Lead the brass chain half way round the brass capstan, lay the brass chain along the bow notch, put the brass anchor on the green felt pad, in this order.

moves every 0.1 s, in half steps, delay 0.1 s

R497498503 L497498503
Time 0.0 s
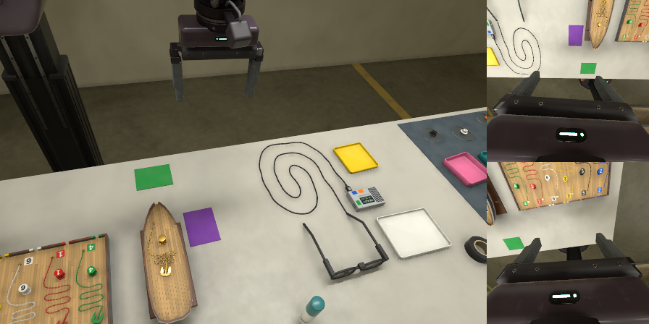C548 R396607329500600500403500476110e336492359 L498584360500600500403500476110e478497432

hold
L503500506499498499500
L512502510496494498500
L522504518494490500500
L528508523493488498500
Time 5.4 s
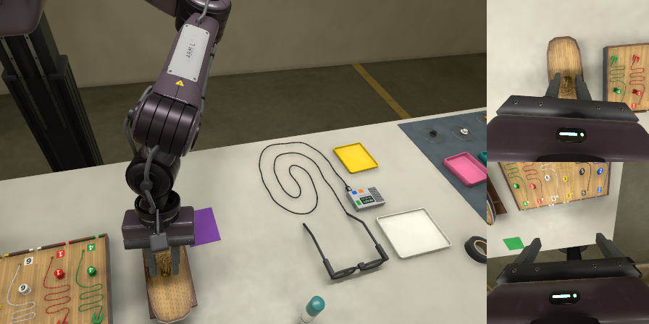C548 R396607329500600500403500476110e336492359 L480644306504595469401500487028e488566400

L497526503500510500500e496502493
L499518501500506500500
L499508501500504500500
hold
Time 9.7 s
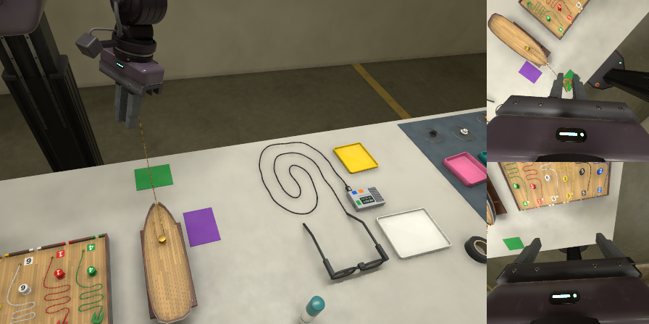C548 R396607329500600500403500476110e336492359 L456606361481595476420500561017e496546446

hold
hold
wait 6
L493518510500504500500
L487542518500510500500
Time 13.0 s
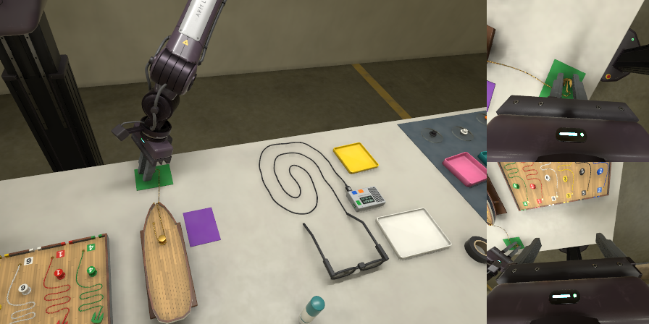C548 R396607329500600500403500476110e336492359 L454662375475595481438500579017e496552444

hold
hold
hold
L496490501
L496474501
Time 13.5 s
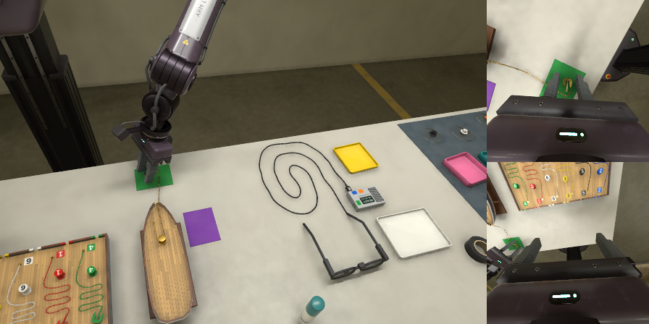C548 R396607329500600500403500476110e336492359 L454662375475595481438500579032e496552444

L499456501
L500438503
L497426503
L496424501
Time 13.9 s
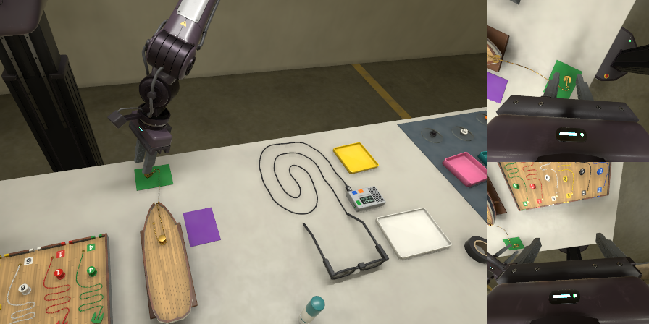C548 R396607329500600500403500476110e336492359 L454648375476595481438500579032e495546449

L497432500
L499448501
L499468501
hold
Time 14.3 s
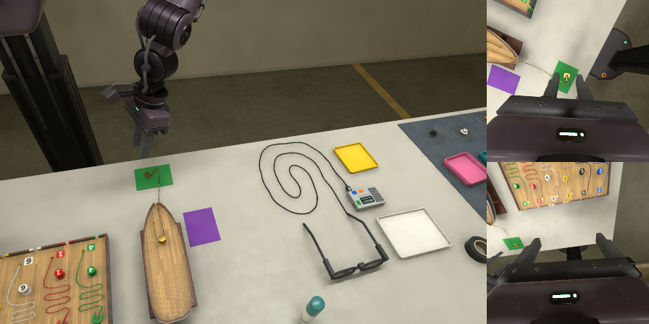C548 R396607329500600500403500476110e336492359 L454638375476595481438500579032e494543452

L499496501
hold
hold
hold
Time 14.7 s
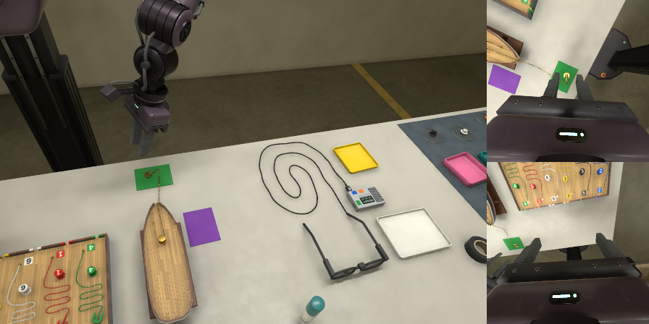C548 R396607329500600500403500476110e336492359 L454637375475595481438500579032e494542453

hold
hold
hold
hold
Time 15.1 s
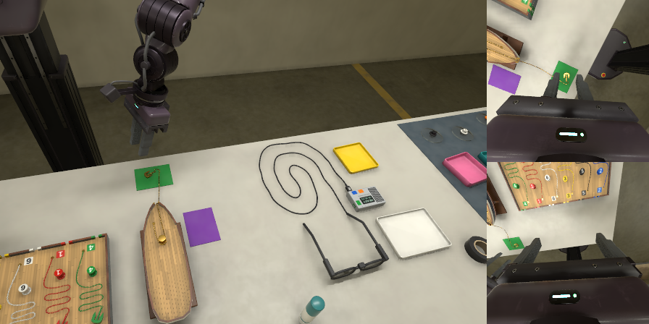C548 R396607329500600500403500476110e336492359 L454637375475595481438500579032e494542453

done
